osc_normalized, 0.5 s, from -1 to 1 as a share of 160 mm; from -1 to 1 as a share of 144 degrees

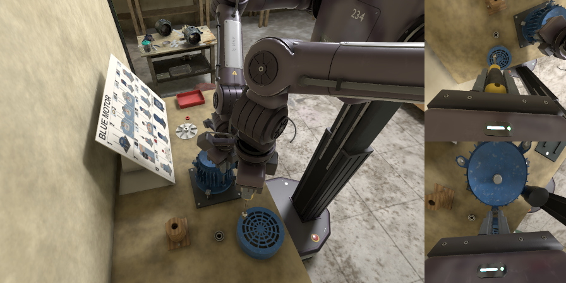R 445 64 200, 0 0 -100, -88 -48 0, 10. L 447 247 386, -1 -1 -100, -42 -91 1, 33. Base. Camera 570 475 821, -13 -65 -75, -97 23 -3

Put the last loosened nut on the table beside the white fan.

[-0.004, -0.006, 0.017, -0.001, -0.001, 0.139, 1.00, 0.002, 0.001, -0.001, 0.000, 0.000, 0.000, 1.00, 0.000, 0.000, 0.000]
